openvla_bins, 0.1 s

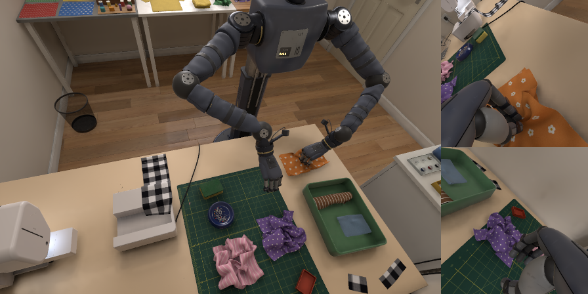R 197 140 875, -6 65 76, 42 70 -57, 34, tips 15 22 125, 21 71 125, 4 72 125, -12 72 122, -27 74 109. L 426 62 1113, -8 58 81, 96 -17 21, 0, tips 12 -39 125, 16 -53 126, 4 -50 125, -13 -47 122, -28 -49 109. Base. Camera 1677, 8 -58 -81

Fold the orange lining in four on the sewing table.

128 128 128 128 128 128 92 128 128 128 128 128 128 128 128 128 128 128 128 128 128 128 128 126 124 128 128 128 0 128 128 128 128 128 128 128 128 128 128 128 128 128 128 128 128 128 128
